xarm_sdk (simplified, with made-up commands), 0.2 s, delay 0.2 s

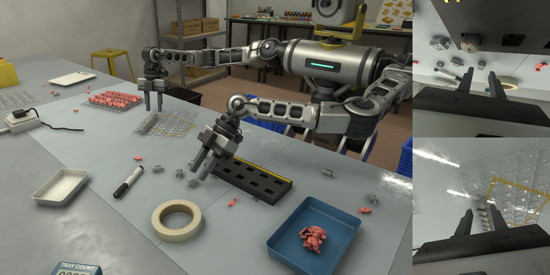R 422 -528 47, 15 9 -99, -50 86 0, 39. L 609 -92 39, 62 -16 -77, 26 97 0, 34. Base. Camera 1046 352 486, -64 -60 -48, -68 73 -2
right.set_servo_cartesian([421.6, -527.6, 46.5, 179.9, 9.9, -149.8])
right.set_gripper_position(304)
left.set_servo_cartesian([609.4, -92.4, 39.4, 179.9, 39.9, 165.1])
left.set_gripper_position(262)
base.move(0.0, 0.0, 0.0)

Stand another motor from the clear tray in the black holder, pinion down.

right.set_servo_cartesian([422.6, -527.7, 27.9, 179.9, 9.9, -149.8])
left.set_servo_cartesian([610.2, -93.8, 22.4, 179.9, 39.9, 165.1])
base.move(-0.1, 0.0, 0.0)
